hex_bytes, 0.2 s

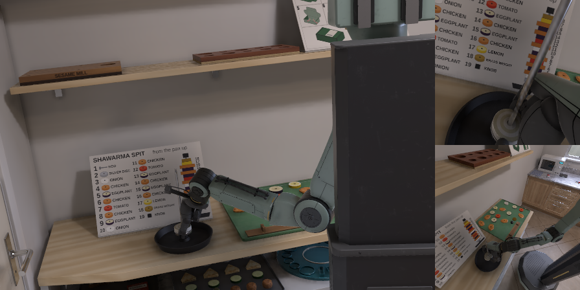R -184 692 1422, -36 93 1, 2 0 100, 33, tips 21 21 133, 21 92 133, 8 53 77, -13 51 68. Base. Camera 1617, -3 28 96, 100 9 0

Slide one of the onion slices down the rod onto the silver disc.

80E8027E8800800800B617F87E28187F381E819800800800800800800800800800
